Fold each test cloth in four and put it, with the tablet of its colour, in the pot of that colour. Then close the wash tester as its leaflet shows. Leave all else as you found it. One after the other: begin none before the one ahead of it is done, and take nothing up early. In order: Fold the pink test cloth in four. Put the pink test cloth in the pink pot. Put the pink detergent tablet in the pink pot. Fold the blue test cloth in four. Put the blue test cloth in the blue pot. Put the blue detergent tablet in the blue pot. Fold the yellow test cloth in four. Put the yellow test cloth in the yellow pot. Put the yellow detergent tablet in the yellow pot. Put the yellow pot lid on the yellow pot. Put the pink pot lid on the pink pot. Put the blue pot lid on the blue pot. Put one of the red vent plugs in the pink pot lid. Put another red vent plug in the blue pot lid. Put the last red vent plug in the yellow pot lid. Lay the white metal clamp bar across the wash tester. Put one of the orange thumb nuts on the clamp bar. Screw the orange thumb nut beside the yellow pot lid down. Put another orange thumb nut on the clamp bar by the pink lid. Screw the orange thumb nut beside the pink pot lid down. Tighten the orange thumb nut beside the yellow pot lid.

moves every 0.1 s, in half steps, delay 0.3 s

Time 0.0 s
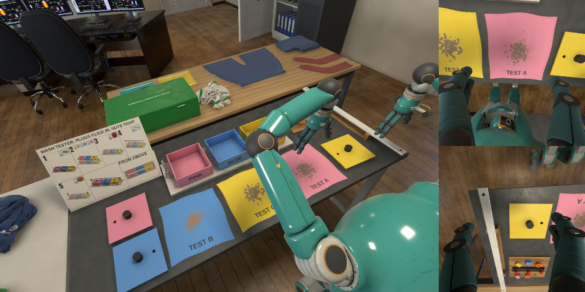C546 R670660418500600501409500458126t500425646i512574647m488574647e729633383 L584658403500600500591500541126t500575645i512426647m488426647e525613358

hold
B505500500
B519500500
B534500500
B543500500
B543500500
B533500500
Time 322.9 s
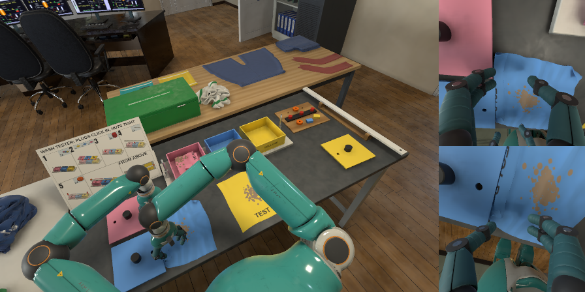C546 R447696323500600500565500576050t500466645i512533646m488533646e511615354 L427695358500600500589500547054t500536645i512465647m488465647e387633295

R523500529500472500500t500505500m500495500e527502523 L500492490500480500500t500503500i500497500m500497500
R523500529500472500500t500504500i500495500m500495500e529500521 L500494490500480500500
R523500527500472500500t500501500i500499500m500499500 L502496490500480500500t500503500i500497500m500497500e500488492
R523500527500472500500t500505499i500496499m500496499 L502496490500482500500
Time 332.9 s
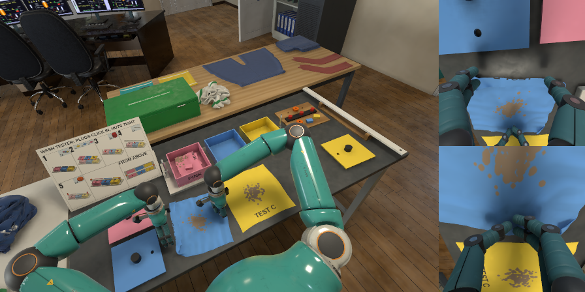C546 R487706360499600501455499589000t500492644i512509646m488509645e557628380 L437698343500600500471500596111t500565646i512436647m488436647e387628290

L516508509
L516508507
L514510507
L514512509
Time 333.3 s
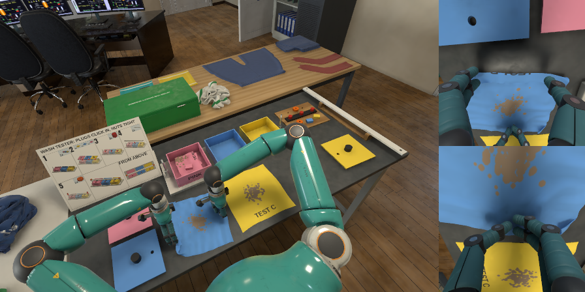C546 R487706360499600501455499589000t500492644i512509646m488509645e557628380 L441700344500600500472500596111t500565646i512436647m488436647e388629293

L514512507500502500500
L512514505
L508516504
L504518502
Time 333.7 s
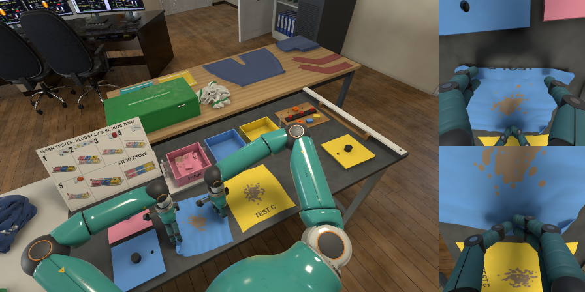C546 R487706360499600501455499589000t500492644i512509646m488508645e557628380 L444702346500600500473500596111t500565646i512436647m488436647e390629297

L502518500e502502504
L500512500
hold
Li500500499
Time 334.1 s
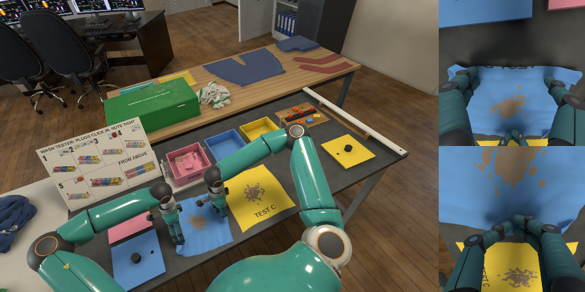C546 R487706360499600501455499589000t500492644i512509646m488509645e557628380 L445706346500600500473500596111t500565646i512436647m488436647e391631299

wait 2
L500504500
L500504502498500498500
L500506502
hold
L498506500496500500500
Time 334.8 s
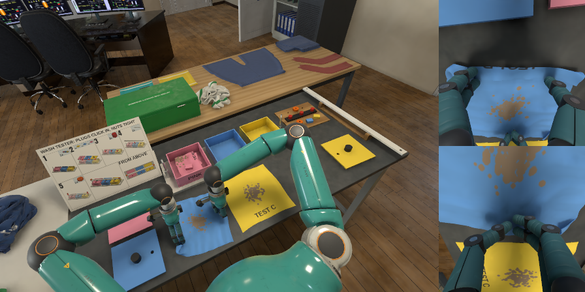C546 R487706360499600501455499589000t500492644i512509646m488509645e557628380 L445706346500600500473500596112t500565645i512436646m488436647e391631299

Li500501501
hold
hold
L496506498
